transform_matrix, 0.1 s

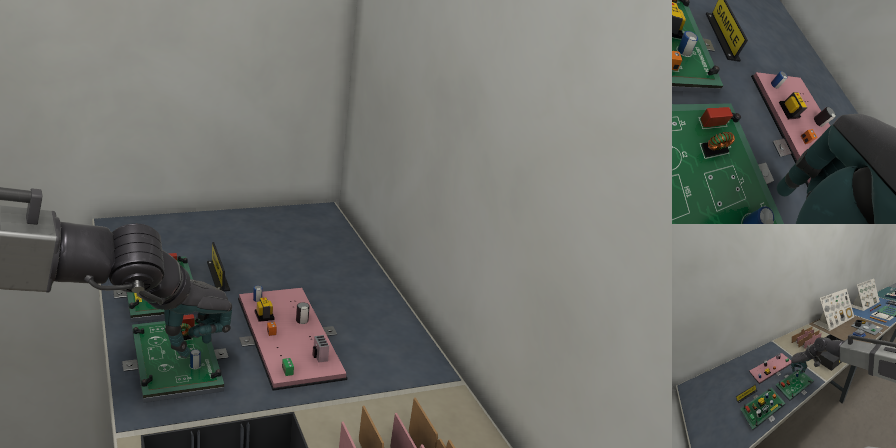R 691 134 60, 3 1 -100, 80 59 2, 13, tips 15 25 122, 15 70 123, 7 36 87, -8 31 78, -18 32 70. Base. Camera 564 -830 758, 29 84 -45, 95 -29 8
matrix: -0.595 0.804 0.025 0.691 0.804 0.595 0.007 0.134 -0.009 0.025 -1.000 0.060; gripper: 0.013; thumb: 0.015 0.025 0.122; index: 0.015 0.070 0.123; middle: 0.007 0.036 0.087; ring: -0.008 0.031 0.078; little: -0.018 0.032 0.070
base: 0.000 0.000 0.000

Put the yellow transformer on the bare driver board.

matrix: -0.509 0.860 0.023 0.713 0.861 0.509 0.003 0.153 -0.009 0.021 -1.000 0.076; gripper: 0.015; thumb: 0.015 0.024 0.122; index: 0.015 0.072 0.123; ring: -0.008 0.031 0.077; little: -0.018 0.032 0.071
